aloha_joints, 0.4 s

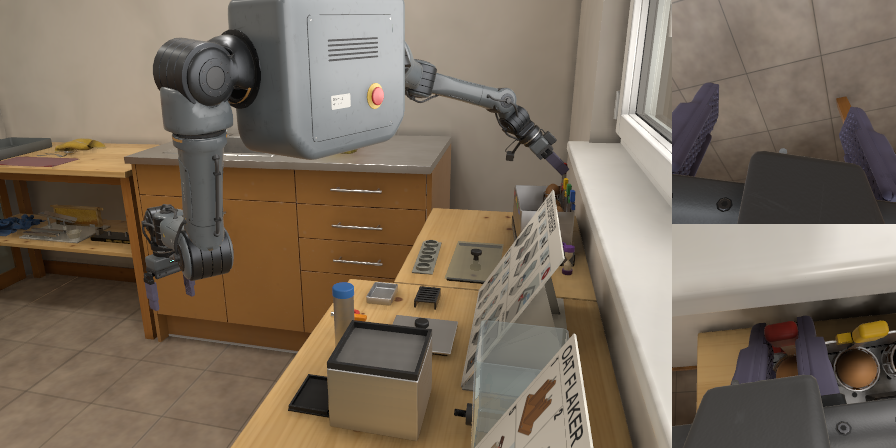R joints 66 61 123 59 34 16 -66, -122 -909 200, -61 -35 -71, -48 87 -1, 21. L joints 6 -2 -19 83 3 -90 16, 450 111 -13, 0 0 -100, 0 -100 0, 94. Torso joints 478. Base. Camera -783 802 613, 65 -69 -31, -74 -68 -4
[0.110, -0.038, -0.326, 1.453, 0.053, -1.570, 0.275, 1.00, 1.147, 1.057, 2.145, 1.038, 0.590, 0.277, -1.151, 0.22, 0.478, 0.000, 0.000, 0.000]

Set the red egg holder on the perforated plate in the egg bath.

[0.110, -0.038, -0.326, 1.453, 0.053, -1.570, 0.276, 1.00, 1.092, 1.060, 2.223, 1.005, 0.556, 0.289, -1.140, 0.14, 0.478, 0.000, 0.000, 0.000]
